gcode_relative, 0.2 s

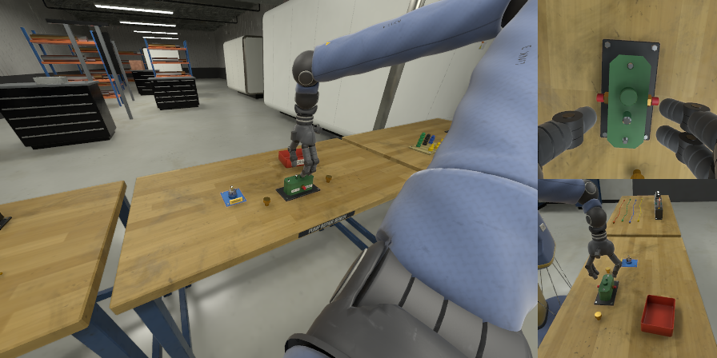R 487 -652 118, 0 -1 -100, -94 35 -1, 63, tips 0 -43 177, 15 42 178, -15 42 178. Camera 114 -73 475, 59 -62 -52, -73 -69 0

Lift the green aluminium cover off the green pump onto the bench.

G91 G1 X0.3 Y-0.2 Z-13.1 A0.0 B0.0 C0.0 S63.4
